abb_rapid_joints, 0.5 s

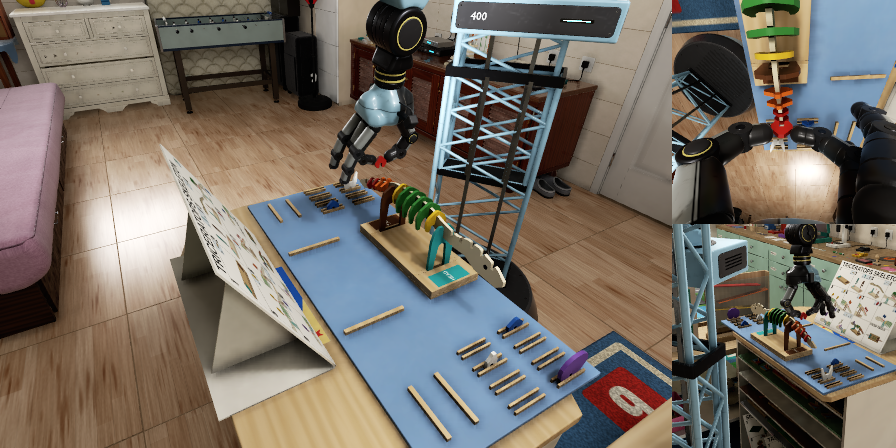R joints 5 46 -14 129 18 10 8, 486 -166 962, -9 -10 -99, 76 -65 0, 20, tips 0 -25 158, 30 94 176, 0 18 160, -30 94 176. Torso joints 727. Base. Camera 1263 129 1348, -74 -38 -56, -46 89 -1
MoveAbsJ [4.7,46.0,-13.8,129.4,18.5,9.6,7.5], vmax, fine, tool0;
g_MoveTo 20.0;
Set_thumb [0.0,-25.4,158.3];
Set_index [30.3,94.0,176.0];
Set_middle [0.0,17.8,160.1];
Set_ring [-30.3,94.1,175.9];
Set_torso [727.3];
Set_base [0.0,0.0,0.0];

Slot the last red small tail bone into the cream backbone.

MoveAbsJ [14.0,51.2,-10.2,130.1,16.6,2.2,3.4], vmax, fine, tool0;
g_MoveTo 5.5;
Set_thumb [0.0,-19.8,155.8];
Set_index [30.3,94.1,175.9];
Set_middle [0.0,9.9,156.5];
Set_ring [-30.3,94.2,175.8];
